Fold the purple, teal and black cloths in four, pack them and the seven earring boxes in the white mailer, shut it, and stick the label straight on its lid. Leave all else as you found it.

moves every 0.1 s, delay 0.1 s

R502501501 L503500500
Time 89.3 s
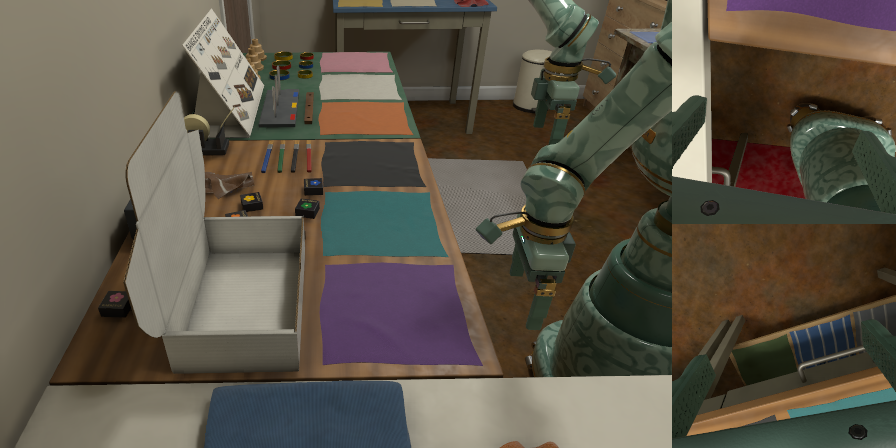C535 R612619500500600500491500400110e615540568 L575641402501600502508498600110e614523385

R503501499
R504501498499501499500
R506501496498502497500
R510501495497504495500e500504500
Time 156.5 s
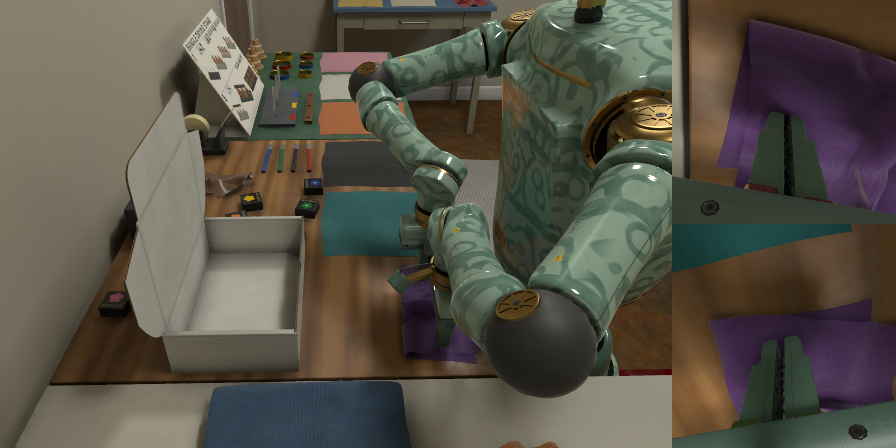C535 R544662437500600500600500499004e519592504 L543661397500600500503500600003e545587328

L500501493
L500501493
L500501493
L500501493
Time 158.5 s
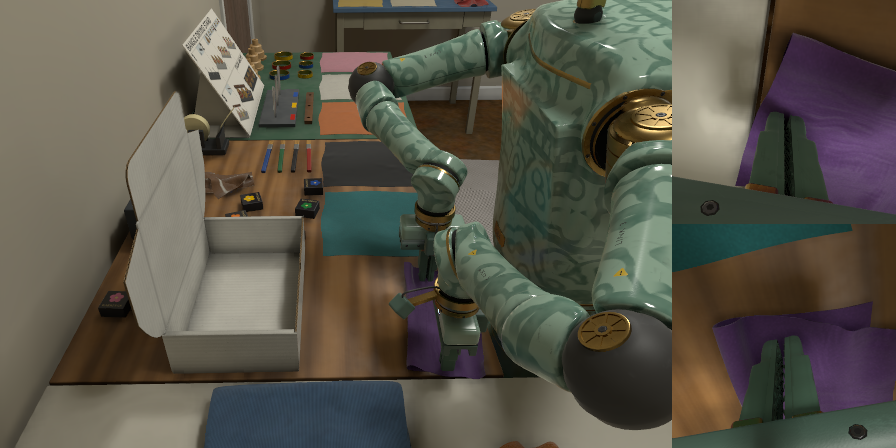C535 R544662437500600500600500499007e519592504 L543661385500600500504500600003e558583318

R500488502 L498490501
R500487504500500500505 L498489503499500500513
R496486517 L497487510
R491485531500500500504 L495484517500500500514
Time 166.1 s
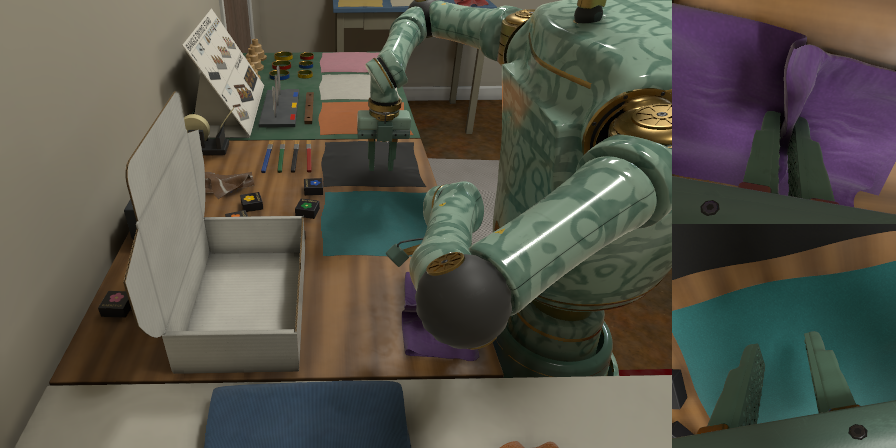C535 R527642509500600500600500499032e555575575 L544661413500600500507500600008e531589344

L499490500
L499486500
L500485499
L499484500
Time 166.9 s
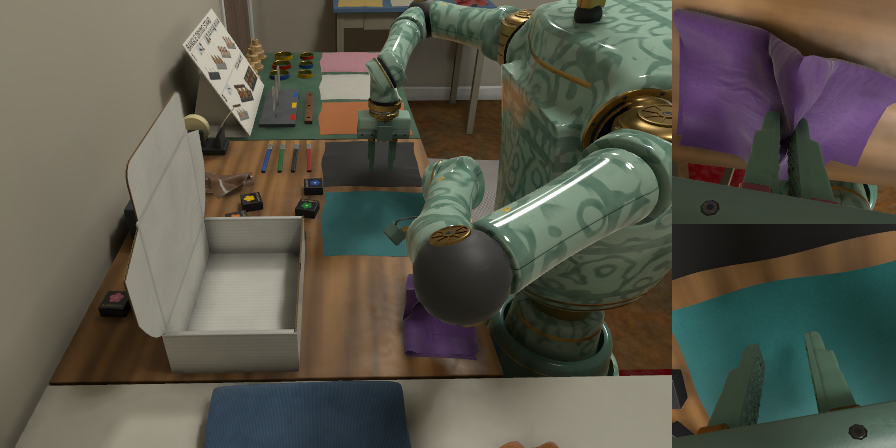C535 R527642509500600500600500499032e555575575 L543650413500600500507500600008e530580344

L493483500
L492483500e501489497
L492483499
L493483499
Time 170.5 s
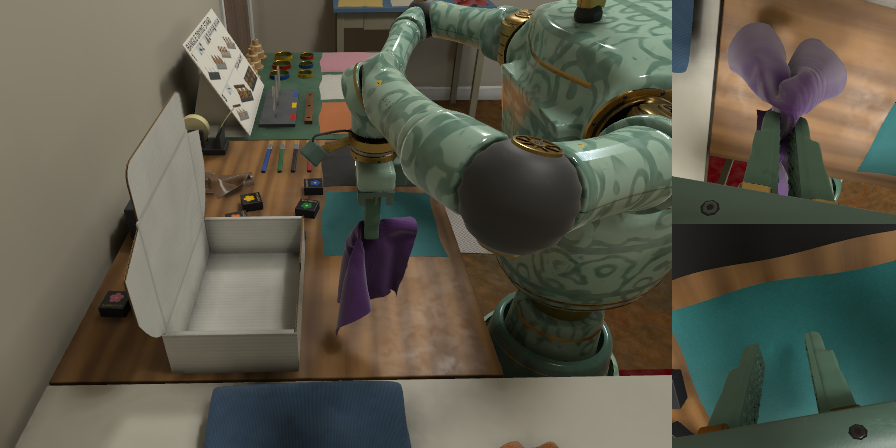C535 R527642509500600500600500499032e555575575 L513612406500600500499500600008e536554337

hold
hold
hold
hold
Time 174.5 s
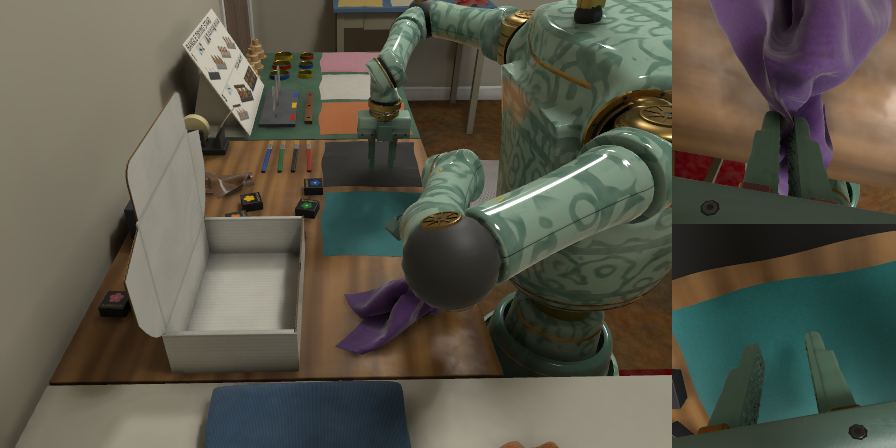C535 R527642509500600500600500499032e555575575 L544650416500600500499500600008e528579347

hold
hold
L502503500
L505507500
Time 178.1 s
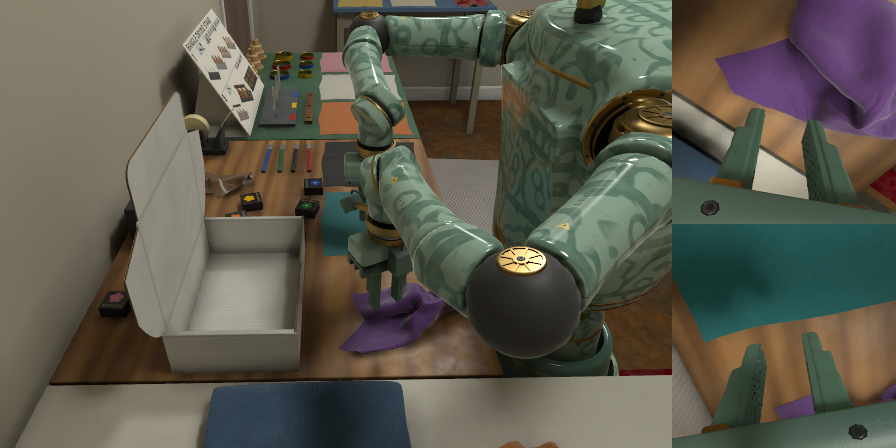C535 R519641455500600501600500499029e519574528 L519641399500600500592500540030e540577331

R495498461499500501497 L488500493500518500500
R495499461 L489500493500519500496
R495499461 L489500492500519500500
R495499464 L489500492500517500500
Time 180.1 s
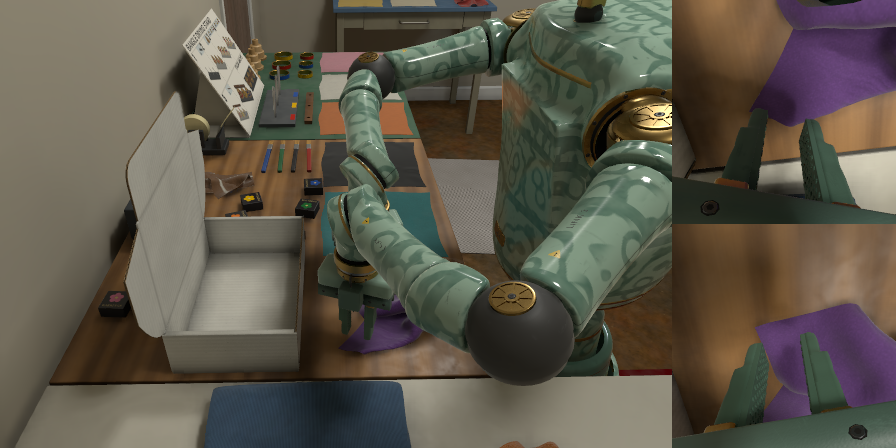C535 R514652425500600500598500517026e518585496 L508653395500600500594500465026e541587332

R500510498 L500508501
R501508500 L500507501
R501507500 L501507500
R500508500 L501508500500500500500
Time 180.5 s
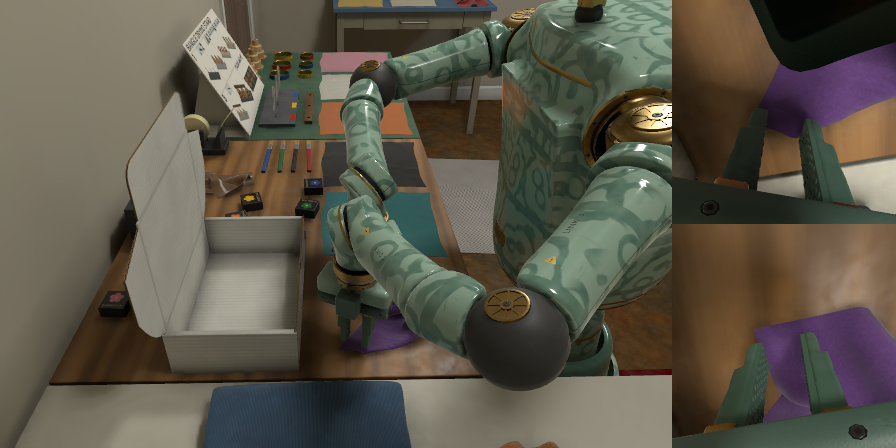C535 R514657424500600500598500521026e519588494 L508658395500600500591500459026e541590332

R500508500 L500507500
R500508500 L500507500
R501507500 L501507500
R501504500
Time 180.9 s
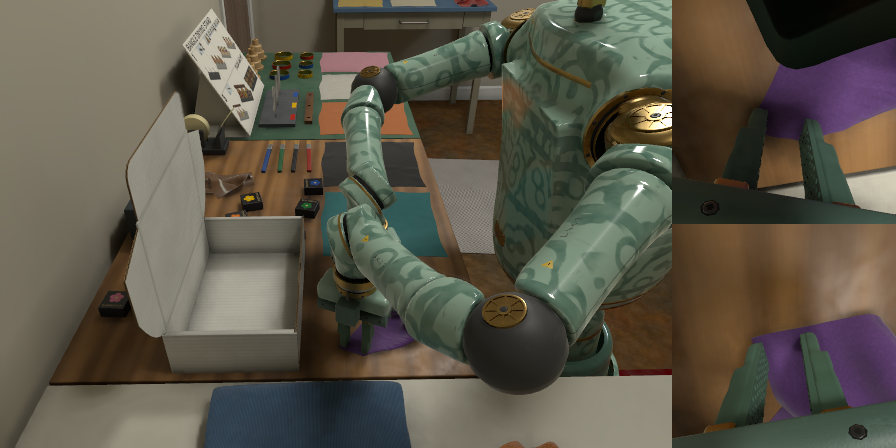C535 R513661423500600500598500521026e520591494 L508661395500600500591500459026e542592333

L501502500
hold
hold
R500500500500500500495 L501502500500500500495
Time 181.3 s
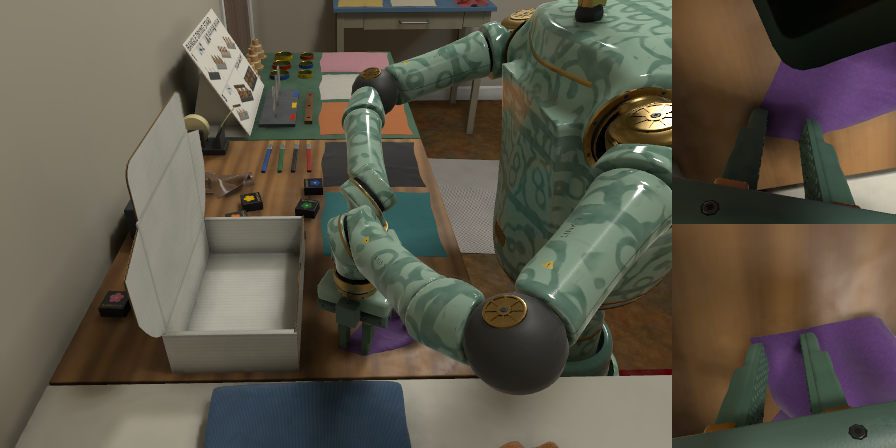C535 R514662423500600500598500521026e520592494 L508661395500600500591500459026e542592333

hold
hold
hold
R500500500500500500496 L500502500500500500496
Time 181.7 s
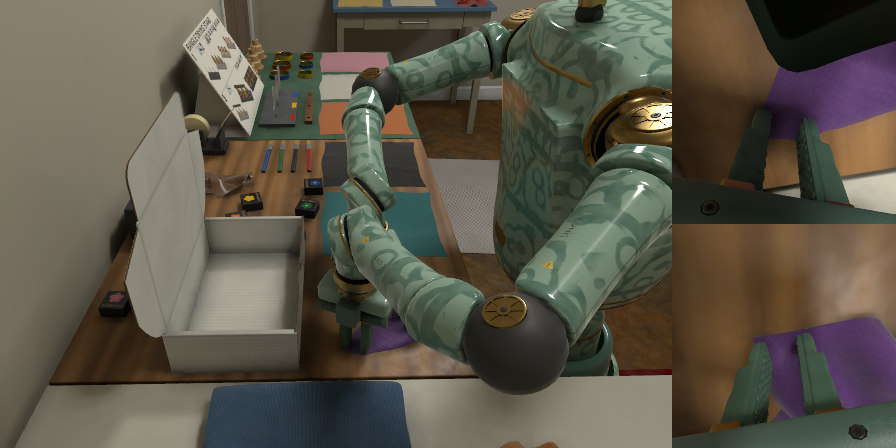C535 R514662423500600500598500521021e520592494 L508661395500600500591500459021e542592333

hold
hold
hold
R500500500500500500496 L501502500501500500495
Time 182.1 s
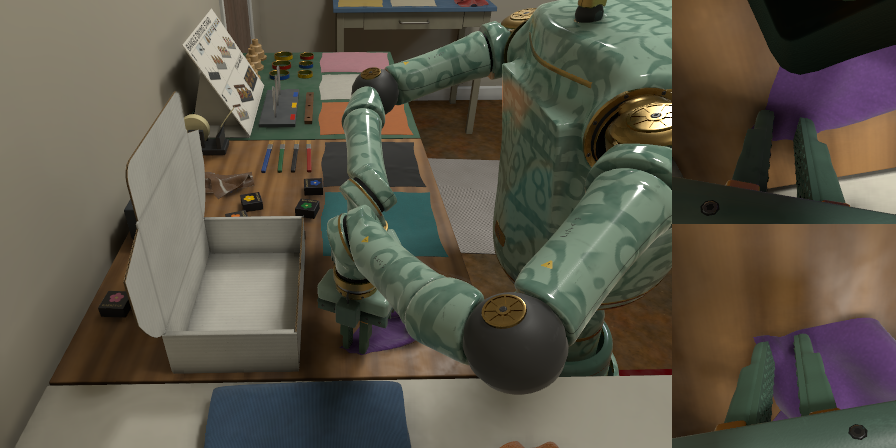C535 R514662423500600500598500521017e520592494 L508661395500600499591500458017e541592333

hold
hold
hold
R500500500500500501496 L500502500500499500497
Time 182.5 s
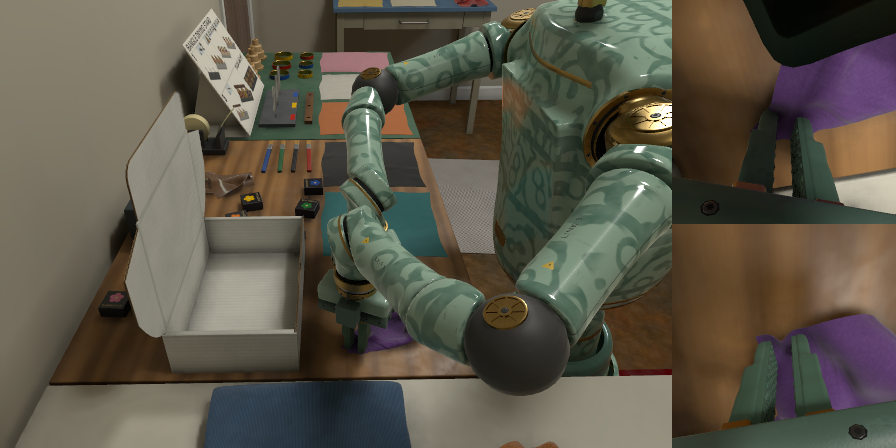C535 R514662423500600500598500521013e520592494 L508661395500600500591500458012e542592333

hold
hold
hold
R500500500500500499497 L500502500500500500497
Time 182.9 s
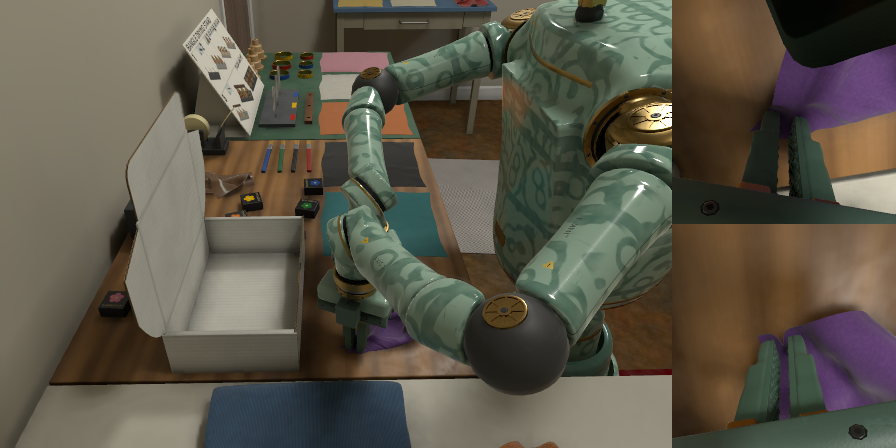C535 R514662423499600500598501521008e520592494 L508661395500600500591500459009e542592333

hold
R500501500500500500505 L500502500500500500505
hold
R501500500500500500495 L501502500500500501495
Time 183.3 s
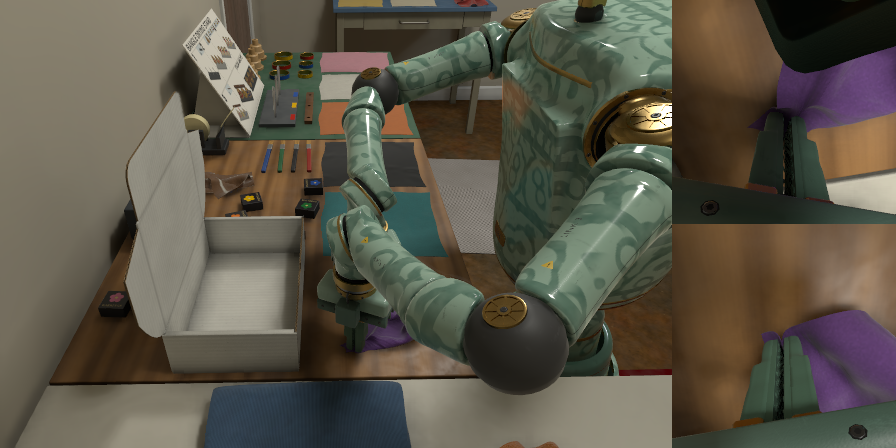C535 R514662423500600500598500521004e520592494 L508661395500600500591500459005e542592333

hold
L501502499500500500500
hold
L500502500
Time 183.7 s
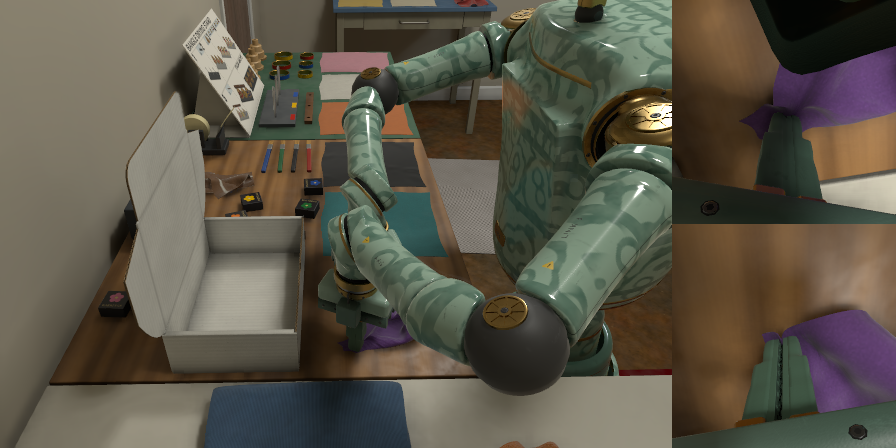C535 R514662423500600500598500521002e520592494 L508661395500600500591500459000e542592333

hold
hold
hold
L501496499500500500510
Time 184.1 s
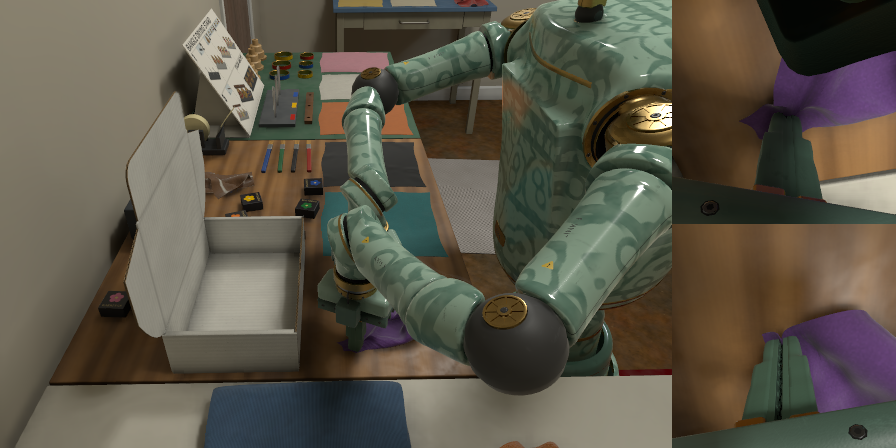C535 R514662423500600500598500521002e520592494 L508661395500600500591500459000e542592333

L500491499500499500514
L499490500500496500500
L498493501500492500506
L497496501500491500500
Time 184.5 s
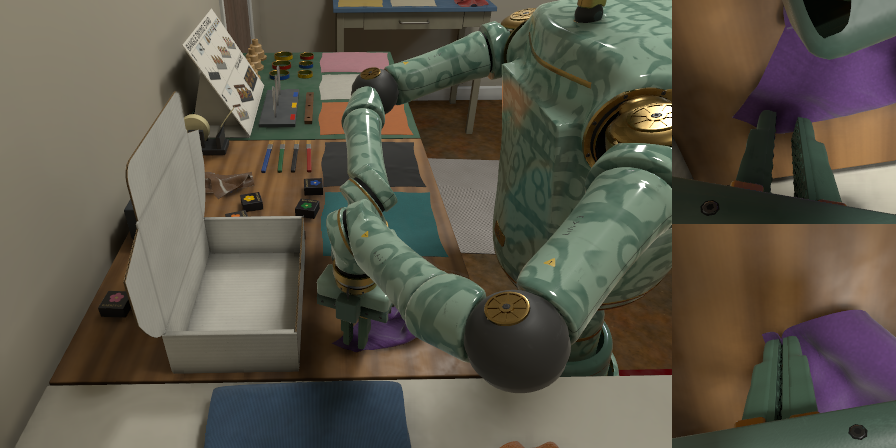C535 R514662423500600500598500521002e520592494 L507658395500600500593500463020e541590332

L497497500500491500506
L497497500500490500500
L498497500500491500500
L499498500500495500500
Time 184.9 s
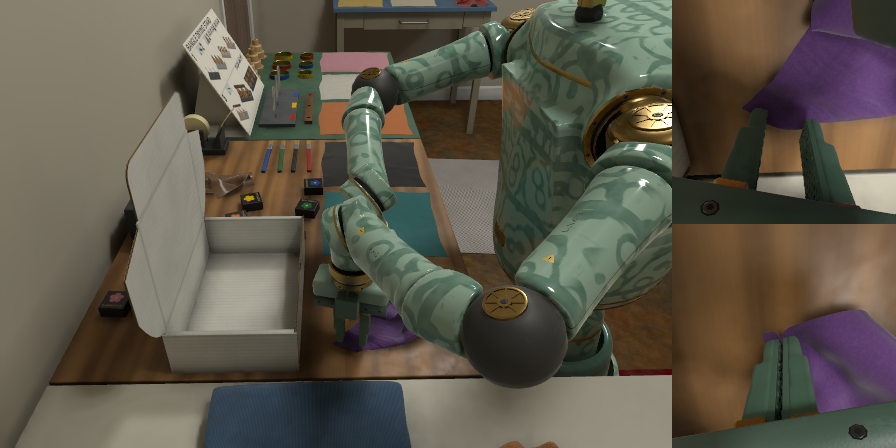C535 R514662423500600500598500521002e520592494 L506657395500600500597500477026e541589333

hold
hold
L499501502500501500497
L498503504499502500500
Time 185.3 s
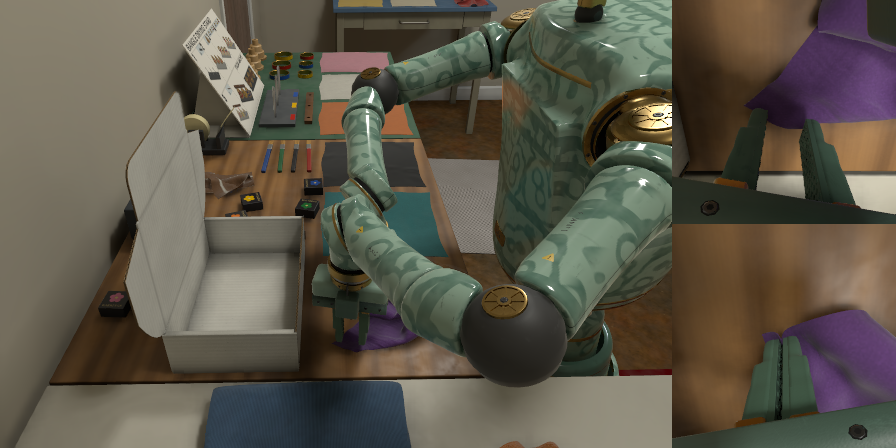C535 R514662423500600500598500521002e520592494 L506657395500600500598500479026e541589333

L497504505499503499497
L498504504500503499500
L499505502500502500500
L500505501500501500500
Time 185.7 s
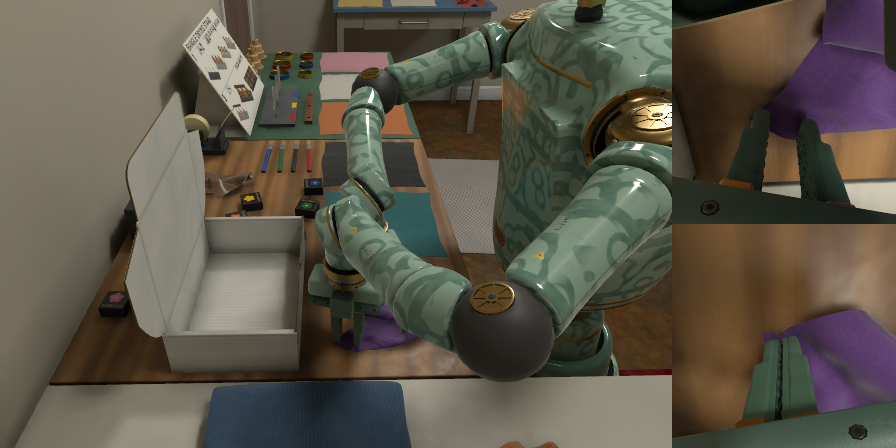C535 R514662423500600500598500521002e520592494 L505658397501600500597499476022e539590335

L500505501
L500504500
L501504500
L501504500
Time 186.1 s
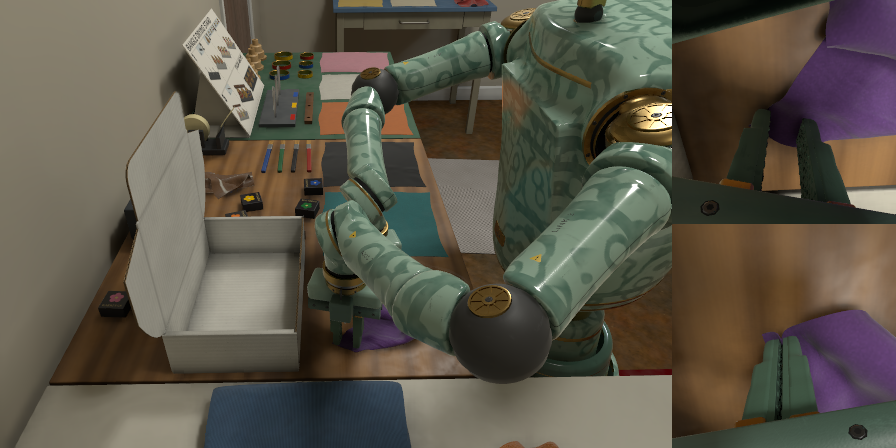C535 R514662423500600500598500521002e520592494 L504661397501600500597499475022e539592336

hold
L500502500
hold
hold
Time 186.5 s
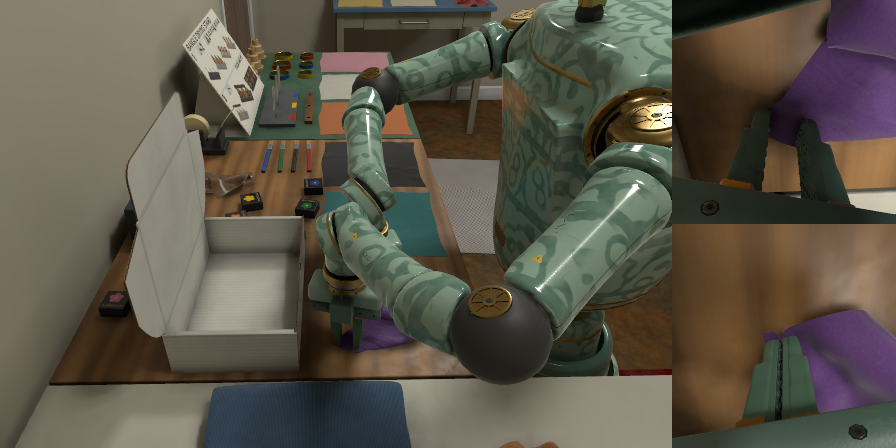C535 R514662423500600500598500521002e520592494 L504661397501600500597499475021e539592336

L501502500500500500496
hold
hold
hold
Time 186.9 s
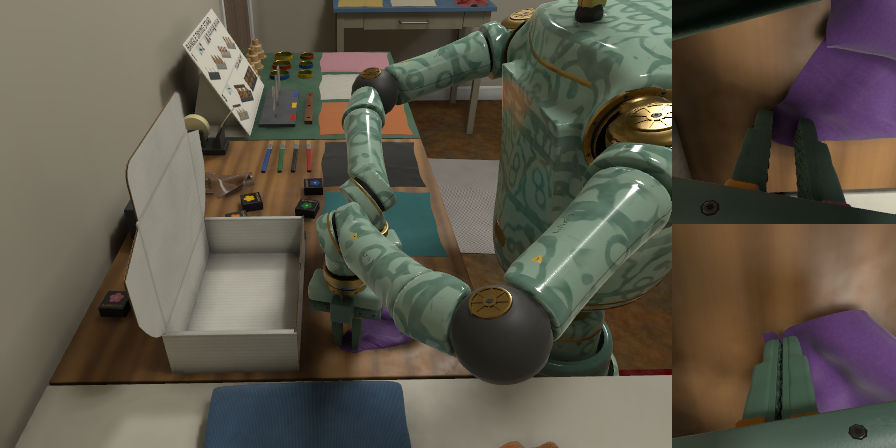C535 R514662423500600500598500521002e520592494 L504661397501600500597499475018e539592336

L500502500500500500496
hold
L501502500
hold
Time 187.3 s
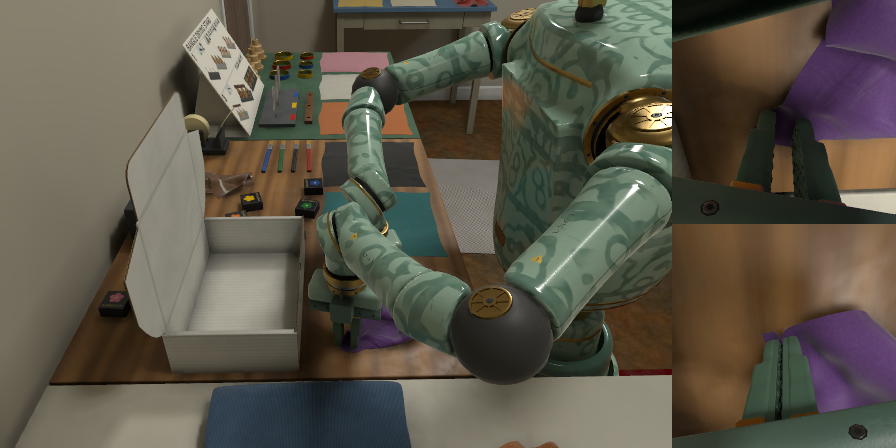C535 R514662423500600500598500521002e520592494 L504661397501600500597499475014e539592336

L501502500500500499497
L501502500500500499506
L501502500500500500500
hold
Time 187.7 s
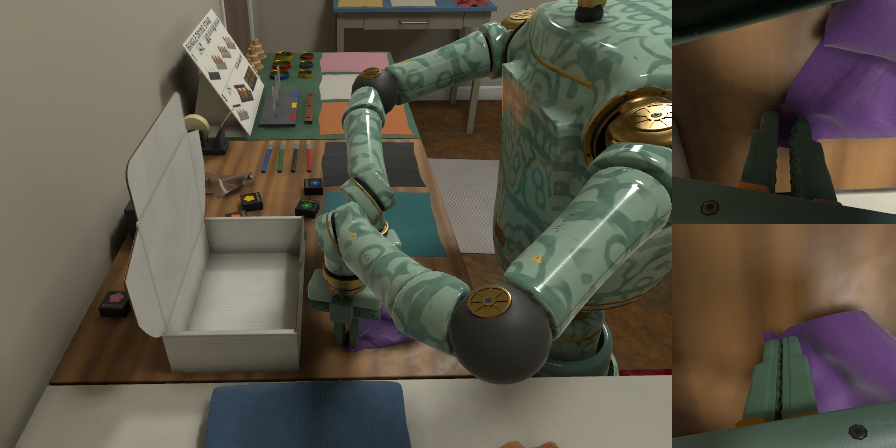C535 R514662423500600500598500521002e520592494 L504661397501600500597499475010e539592336

L501502500500500500506
hold
hold
hold
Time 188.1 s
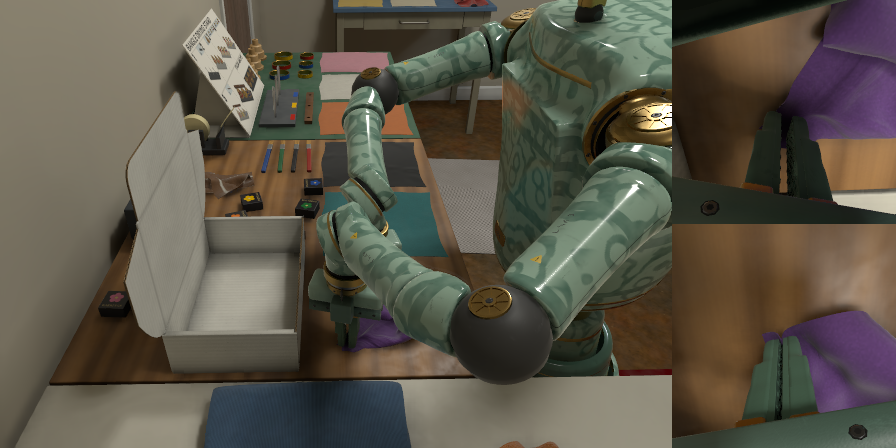C535 R514662423500600500598500521002e520592494 L504661397501600500597499475007e539592336

L501502499500500499506
hold
L501502500500500500500
hold
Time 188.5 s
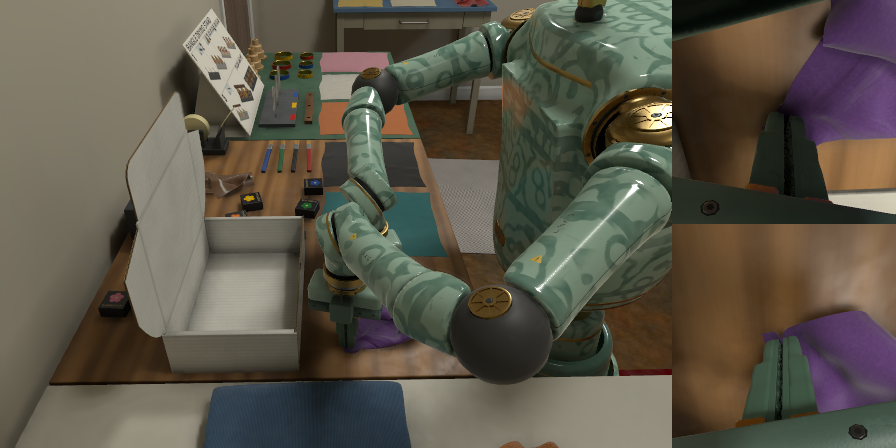C535 R514662423500600500598500521002e520592494 L504661397501600500597499475003e539592336

L501502499500500500495
hold
hold
hold
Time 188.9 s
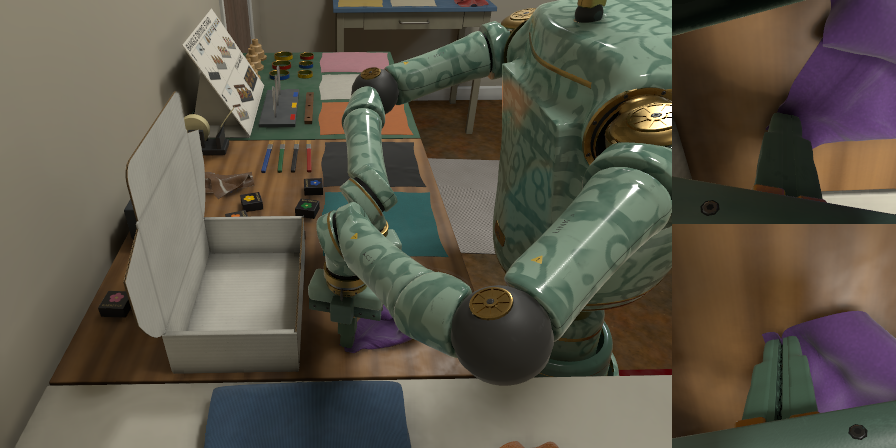C535 R514662423500600500598500521002e520592494 L504661397500600500597500475000e539592335

hold
hold
hold
hold
